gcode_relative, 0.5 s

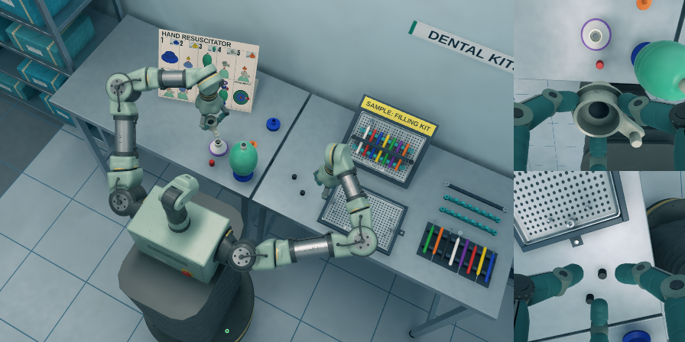R 428 -359 170, 0 0 -100, -66 75 0, 35, tips 0 -26 146, 22 13 146, -22 13 147. L 427 108 296, 0 0 -100, 51 -86 0, 42, tips 0 27 145, 26 -15 146, -25 -16 147. Base. Camera -358 -396 1673, 43 17 -89, 43 -90 4

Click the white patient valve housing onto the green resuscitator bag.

T1 G91 G1 X0.0 Y0.0 Z0.0 A0.0 B0.0 C0.0 S35.7
T2 G91 G1 X-16.6 Y-101.1 Z-3.7 A0.2 B-0.1 C13.1 S27.2
T2 M100 (thumb) 0.0 0.7 1.1
T2 M100 (middle) 0.9 -0.4 -0.8
